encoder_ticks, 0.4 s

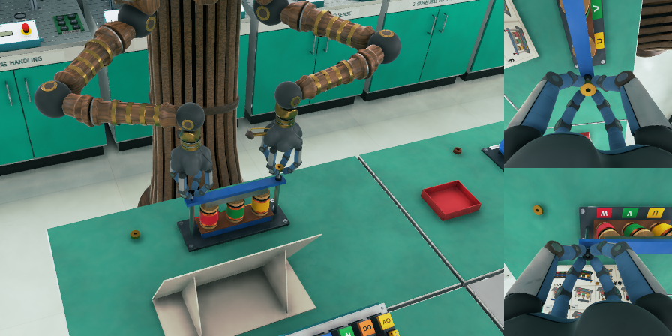R joints 47 82 -89 114 83 -94 16, 622 -178 213, 0 0 -100, 64 77 0, 19, tips 0 -19 178, 19 -1 178, 0 19 178, -20 0 179. L joints 42 92 -94 117 -91 85 -65, 594 123 225, 0 -1 -100, -76 -65 0, 25, tips 0 23 178, 22 0 178, 0 -22 178, -22 1 178. Torso joints 338. Base. Camera 1941 -467 1478, -71 26 -65, 30 95 6
2586,2982,1034,3343,2989,980,2231,19,0,-19,178,19,-1,178,0,19,178,-20,0,179,2527,3090,974,3378,1015,3015,1310,25,0,23,178,22,0,178,0,-22,178,-22,1,178,338,0,0,2048

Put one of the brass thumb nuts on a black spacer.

2588,2972,1023,3342,2976,987,2228,4,0,-17,178,16,-1,177,1,16,176,-18,0,178,2528,3090,974,3378,1015,3015,1310,10,0,13,173,7,0,170,-2,-7,170,-7,0,170,338,0,0,2048
